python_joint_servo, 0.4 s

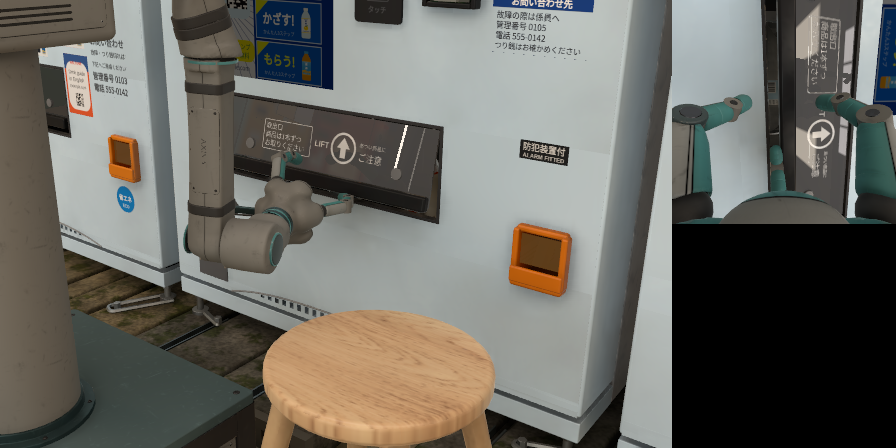R joints 20 90 46 46 -41 -93 29, 587 -65 104, 93 36 3, 16 -48 86, 100, tips 0 -60 179, 52 30 179, -58 18 178. Camera -498 -971 553, 74 58 -35, 62 -79 0
arm.servo_j([0.353, 1.578, 0.808, 0.799, -0.724, -1.631, 0.499])
arm.gripper.move(0.100)
arm.move_thumb(0.000, -0.060, 0.179)
arm.move_index(0.052, 0.030, 0.179)
arm.move_middle(-0.058, 0.018, 0.178)

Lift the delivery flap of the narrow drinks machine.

arm.servo_j([0.403, 1.538, 0.906, 0.820, -0.754, -1.668, 0.075])
arm.gripper.move(0.102)
arm.move_thumb(0.000, -0.059, 0.179)
arm.move_index(0.051, 0.030, 0.179)
arm.move_middle(-0.040, 0.050, 0.177)
